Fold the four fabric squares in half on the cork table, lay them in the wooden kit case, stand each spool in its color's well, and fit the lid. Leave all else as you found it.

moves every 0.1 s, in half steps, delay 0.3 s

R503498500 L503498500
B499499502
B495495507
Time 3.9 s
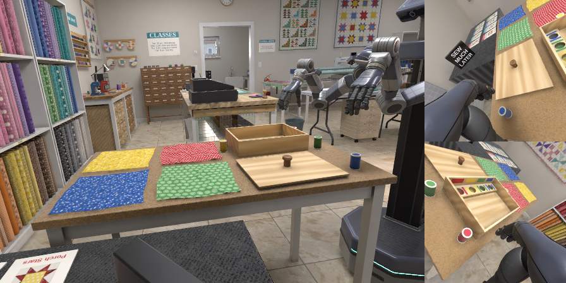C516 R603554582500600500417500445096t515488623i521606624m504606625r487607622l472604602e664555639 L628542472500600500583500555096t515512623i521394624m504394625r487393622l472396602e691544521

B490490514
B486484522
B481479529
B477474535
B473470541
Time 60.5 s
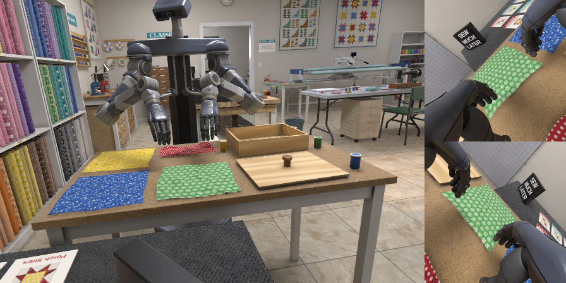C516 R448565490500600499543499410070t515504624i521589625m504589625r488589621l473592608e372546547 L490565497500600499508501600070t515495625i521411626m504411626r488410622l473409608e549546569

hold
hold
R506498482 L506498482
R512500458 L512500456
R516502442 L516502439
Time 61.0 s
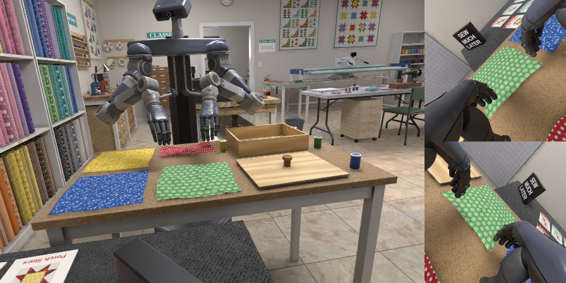C516 R448565490500600499543499410070t515504624i521589625m504589625r488589621l473592608e372546547 L490565497500600499508501600070t515495625i521411626m504411626r488410622l473409608e549546569

R518502435 L518502432
R518504435 L519504429500502500500
R518504435499502498500e526472462 L519504429e494472468
R520506434 L520506431e493470467
R518510435497502500500 L518508432e487474469
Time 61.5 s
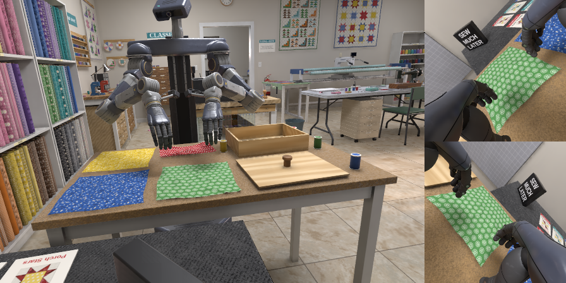C516 R452566476500600500543500410070t515504624i521589625m504589625r488589621l473592608e376542540 L494566483500600500508500600070t515495625i521411626m504411626r488410622l473409608e548542564

R518512440 L517512436497502500500e484478472
R514512446 L515512443
R512512456499502498500 L512514453
R509514464 L510514460
R507516468 L508516467
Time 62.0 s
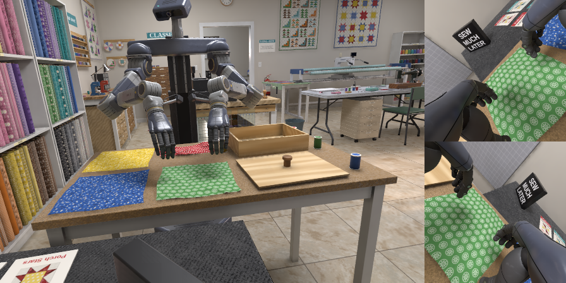C516 R456569460500600499542499409070t515504624i521589625m504589625r488589621l473592608e384535531 L498569465500600500510500600070t515495625i521411626m504411626r488410622l473409608e545535555

R506520474 L507518471
R505522478 L506520476
R504522481 L504522481
R504522486 L504522486
R502520490 L502522490
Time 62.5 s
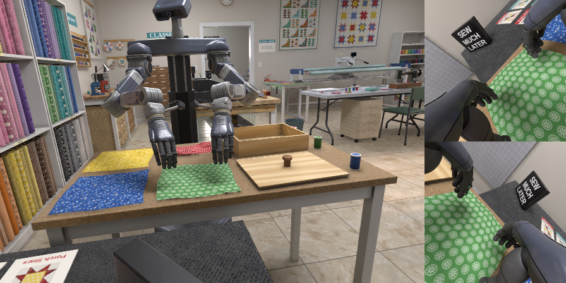C516 R459574448501600499541499409070t515504624i521589625m504589625r488589621l473592608e391533527 L501574453500600500510500599070t515495625i521411626m504411626r488410622l473409608e540532550

R502520496 L503520495
R502516499 L500516497
R498508501 L500508500
L500502503500500500500
hold
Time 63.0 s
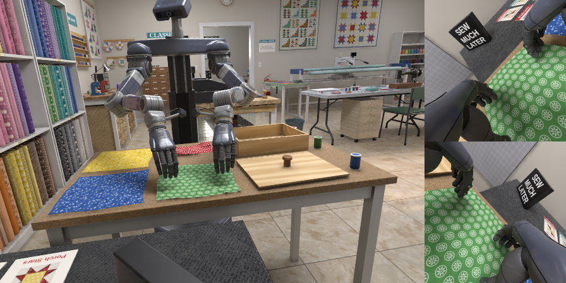C516 R460580445501600499541499409070t515504624i521589625m504589625r488589621l473592608e395533527 L502580450500600499510501599070t515495625i521411626m504411626r488410622l473409608e536532548

R500500503
hold
hold
L500496503
L501496504
hold
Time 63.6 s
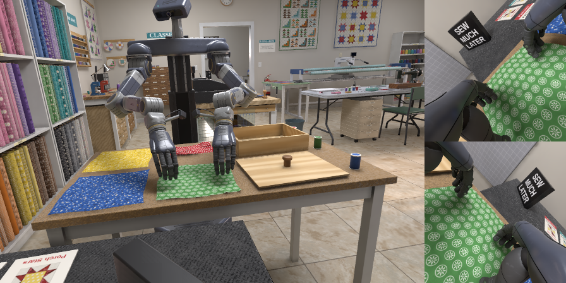C516 R460581444501600499541498409070t515504624i521589625m504589625r488589621l473592608e395534527 L502581449500600500510500599070t515495625i521411626m504411626r488410622l473409608e536532548

hold
hold
R500504503 L498506501
R500512500 L497514500
R500518500 L498520501
R501516502 L500520500
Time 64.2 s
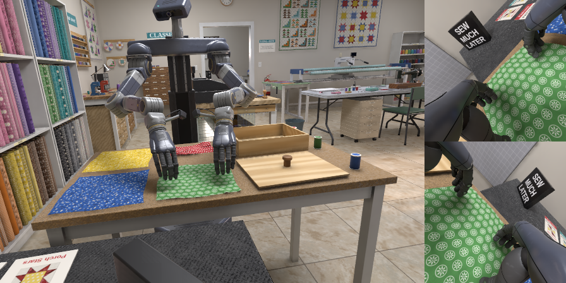C516 R460581444501600499541499409070t515504624i521589625m504589625r488589621l473592608e395534527 L502581450500600500510500599070t515495625i521411626m504411626r488410622l473409608e536532548

R500514503 L500518500
R500514503 L500514503
R500510503 L498510504
R500506503 L500506503
R500502503
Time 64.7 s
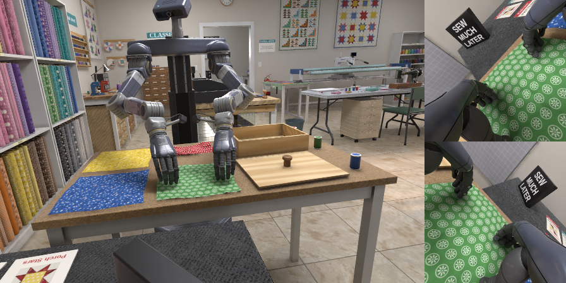C516 R460585444501600499541499409070t515504624i521589625m504589625r488589621l473592608e396535528 L502585449500600500510500599070t515495625i521411626m504411626r488410622l473409608e534533548

Lm500499500
hold
hold
Rt500509500i500491500m500492500r500491500l500490501 Lt500493500i500506500m500508500r500507500l500512501
Rt500513500i500488500m500488500r500488500l500487501 Lt500489500i500510500m500512500r500511500l500516501
Ri500488500m500488500r500488500l500488500 Li500510500m500512500r500511499l500514501
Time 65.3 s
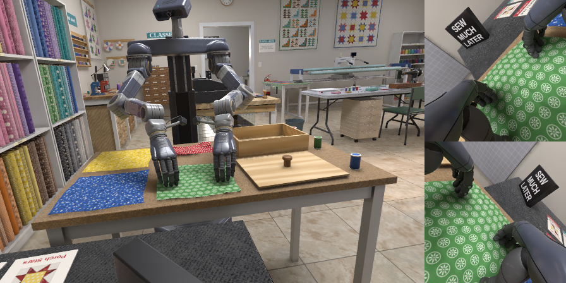C516 R460587444501600499541499409070t515504624i521589625m504589625r488589621l473592608e397535528 L502587449500600499510501599070t515496625i521411626m504411625r488410622l473409608e534534549

Rt501512500i500488500m500488500r500488500l500490500 Lt501489500i500511500m500512500r500512499l500512500
Rt501498500i500488500m500488500r500488500l500489500 Lt501490500i500513500m500512500r500512500l500505500
Rt501507500i500497500m500499500r500495500l500496500 Lt501490500i500513500m500511500r500511500l500504500
Rt502525495i500491497m500496498r500497500l500497500 Lt500489499i500508499m500506499r500505500l500503500
Rt500508500i500497500m500496500r500498500l500498500 Lt500492500m500501500r500503500
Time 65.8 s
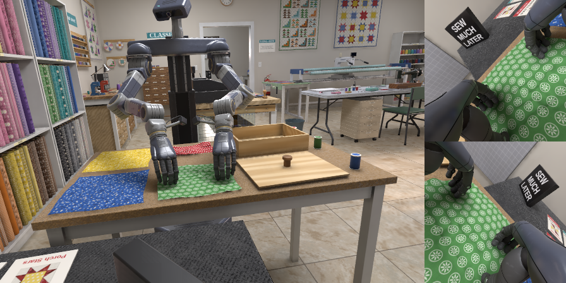C516 R460587444501600499541499409048t514512625i521575625m504575625r488575622l473576609e397535528 L502587449500600499510501599051t514488625i521421626m504423626r488424621l473427609e534534549

Rt501509499i500494499m500495500r500494500l500494500 Lt501486497i499513497m500505499r500506500l500507500
Rt501517495i499486497m500491498r500492500l500492500 Lt503471491i499519495m500509497r500507500
Rt503533487i499478492m500487496r500492500l500493500 Lt504461484i499523492m500513495r500506500l500506500
Rt504532487i499481493m501488496r500494500l500494500 Lt503475490i500514495m500510497r500505500l500505500
Rt502514495i500490497m501492499r500494500l500494500 Lt501491497i500509498m500505500r500505500l500505500
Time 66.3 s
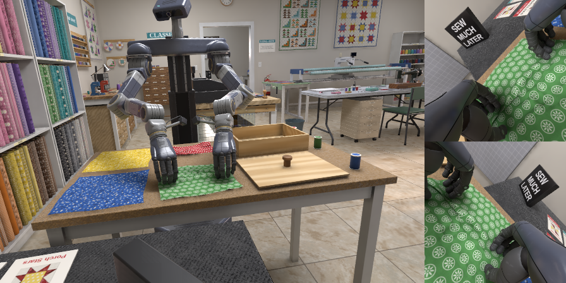C516 R460587444501600499541499409026t515525623i521564625m504566625r488566622l472568610e397535528 L502587449500600500510500599028t515478625i521435625m504434625r488435622l472434609e534534549

Rt501505499i500491498m500497501r500494500l500494500 Lt500504503i500505500m500501502r500505500l500505500
Rt499483507i501512503m499512504r500509500l500509500 Lt499506504i499504500m500501502r500505500l500505500
Rr500508499 Lt500508504i499503500r500505500l500505500
Rr500509500 Lt500507503m500501501r500505500l500505500
Ri500506501m500504501r500504500 Lt500506502i500502500r500504500
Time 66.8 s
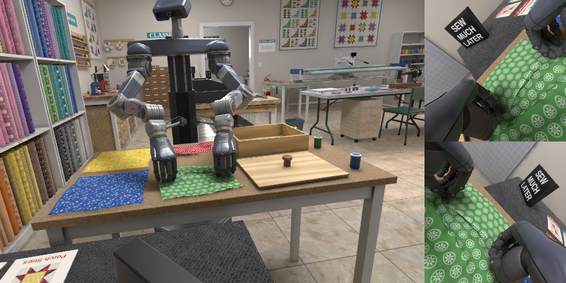C516 R460587444501600499541499409000t516544619i521552623m505552622r488555622l472557610e396536528 L502587449500600499510501599000t516454618i521447624m504446623r488444622l472443609e534534549

R500498503t500494501 L500498503m500501501
Rt500493501i500501500 Lt500502501
Ll500501500
Rt500495501 Lr500501500
L500500503t500499500m500501500
